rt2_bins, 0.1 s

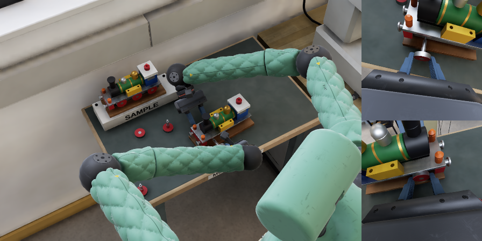R 708 -300 37, -75 15 -64, 20 98 0, 40. L 573 -274 40, 70 -13 -71, -18 -98 0, 40. Base. Camera -73 438 1552, 45 -37 -81, -67 -74 -4

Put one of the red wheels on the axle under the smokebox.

0 127 128 128 128 128 128 185 128 128 128 128 128 128 186 128 128 128
